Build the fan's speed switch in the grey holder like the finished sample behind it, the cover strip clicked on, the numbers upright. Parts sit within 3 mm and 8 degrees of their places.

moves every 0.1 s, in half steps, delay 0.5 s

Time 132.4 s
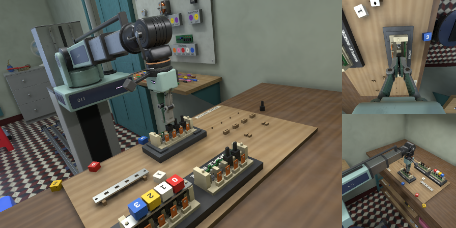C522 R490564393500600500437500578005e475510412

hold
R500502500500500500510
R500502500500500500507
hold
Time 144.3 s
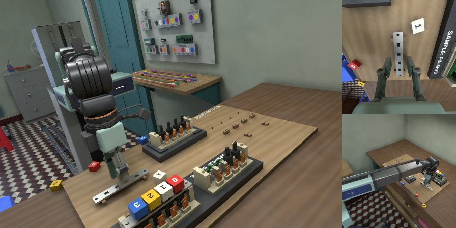C522 R461580352500600500562500422038e451524375

hold
hold
hold
hold
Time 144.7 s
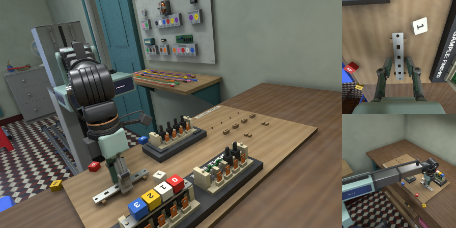C522 R461582352500600500562500422038e451525375

hold
hold
R512468514
R523436532
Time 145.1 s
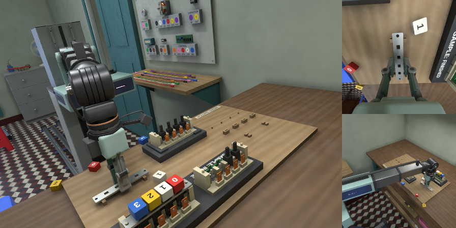C522 R461582352500600500562500422021e451525375

R545418561
R558424583
R570438597500498500500
R576446606
R578448608
R580452610500500500500
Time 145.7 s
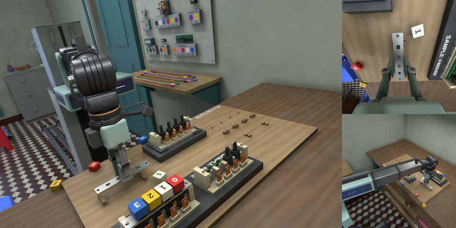C522 R464575355500600500562500422021e452521377

R580458610
R578472608
R562504585
R543532559
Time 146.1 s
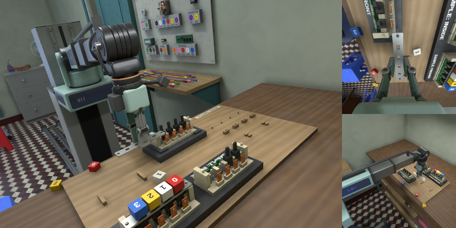C522 R475565372500600500563500422021e461511391

R521536530
hold
hold
R500502500
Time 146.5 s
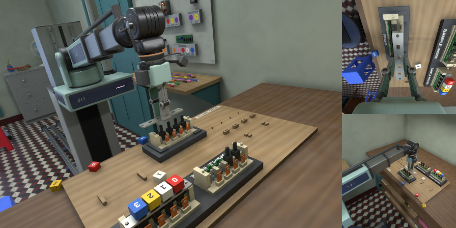C522 R489558390500600499563500422021e472505408

hold
hold
R500502500
R500506498
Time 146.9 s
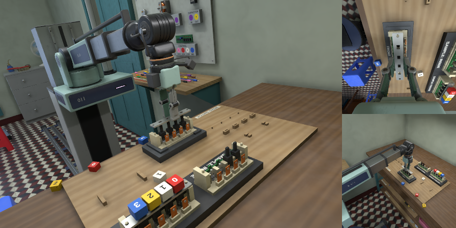C522 R493563395500600500563500422021e477509415

R500510498
R500512498
R500512500
R500510500
R500512500
R500512500
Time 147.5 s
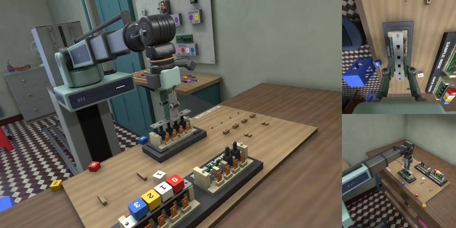C522 R493564395500600500563500422021e477509414

R500512500
R500512500
R500512500
R500512500
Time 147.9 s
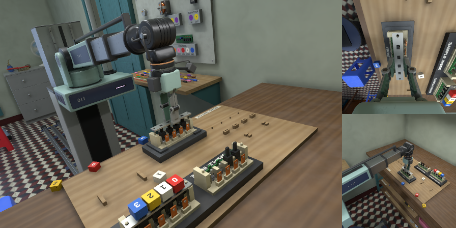C522 R493566395500600500563500422021e477511414

R500510500
R500506500
hold
hold
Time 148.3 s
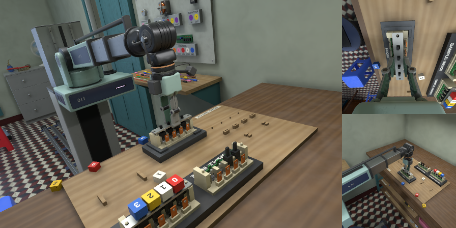C522 R493568395500600500563500422021e476513414

hold
R500508500
R500512500
R500516500
R500520500
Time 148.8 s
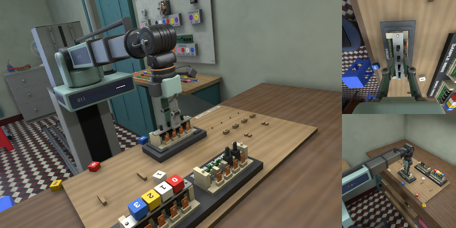C522 R493569395500600500563500422021e476514414

hold
R500520500
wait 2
R500510500
R500504500
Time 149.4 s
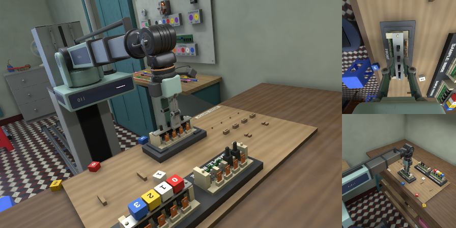C522 R492569395500600499563500422021e476514414

R500502500
R500502500500500500510
R500502500500500500509
hold
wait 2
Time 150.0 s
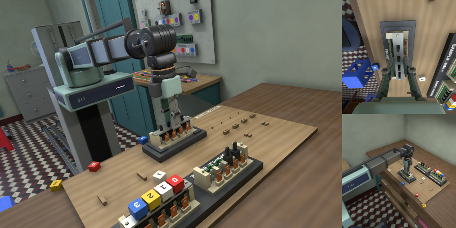C522 R492569395500600499563500422021e476514415

hold
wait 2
R500496500
R500470500
R498444494500500500510
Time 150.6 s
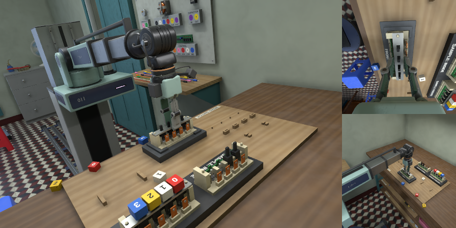C522 R492569395500600500563500422030e476514415

R493440466500496500500
R485458432502490500500
R478484402502484500500
R472504385500480500500
R470516381500478500500
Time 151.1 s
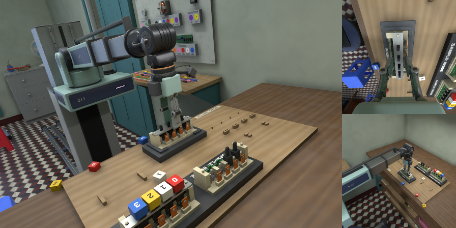C522 R492567395500600499563500422030e476514415

R472526381500478500500
R474540389500480500500
R476556401498480500500
R483566430498484500500
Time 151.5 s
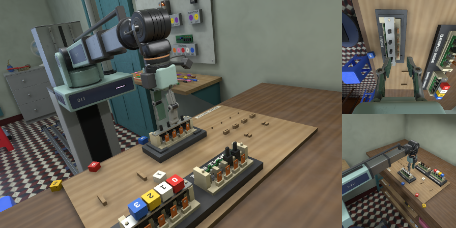C522 R490560384500600500568500426040e475507406

R489566456498488502500
R496546480
hold
hold
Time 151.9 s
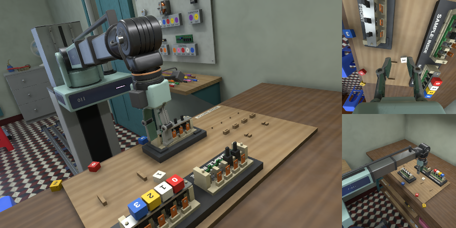C522 R485566362500600501577500436040e471512383

hold
R498512500500498500500
R496526498
R496540498
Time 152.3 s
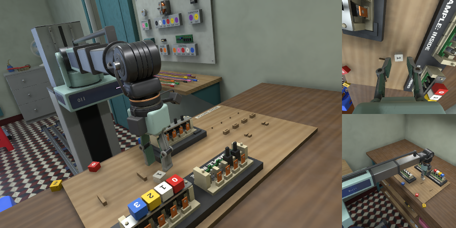C522 R483575357500600500580500441040e471519378

R498544498
R500532500
R500516500
hold
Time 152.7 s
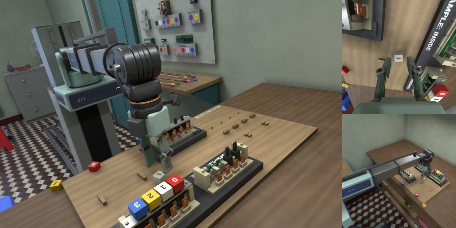C522 R483577357500600500581500441040e471521378

R500502500500500500473
R500500500
hold
hold
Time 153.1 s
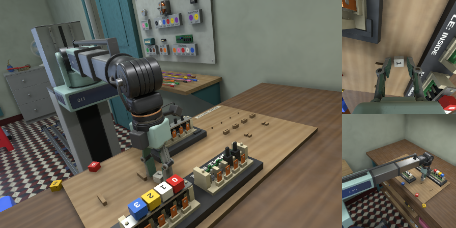C522 R483583356500600500581500441040e470526378

hold
hold
hold
hold
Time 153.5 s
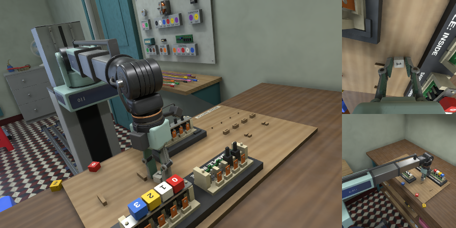C522 R483583356500600500581500441024e470526378

R504472512500504498500
R509442528500508498500
R517422556500512500500
R522422578500514500500
R528432595500516500500
R530436603500518500500
R532440605502518500500
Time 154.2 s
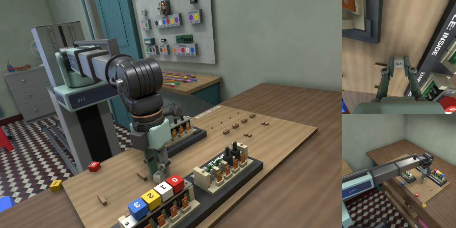C522 R483582357500600500581500441023e470525378

R532442607502518500500
R532452607502518500500
R532464605500518500500
R524496583500514500500
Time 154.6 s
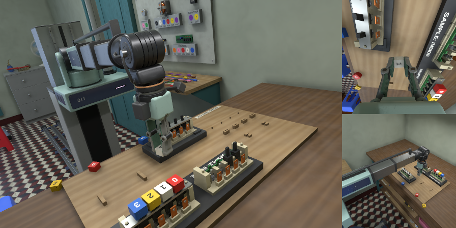C522 R487568370500600499575500434023e474512393

R517524556500510500500
R507530528
R504520510
hold
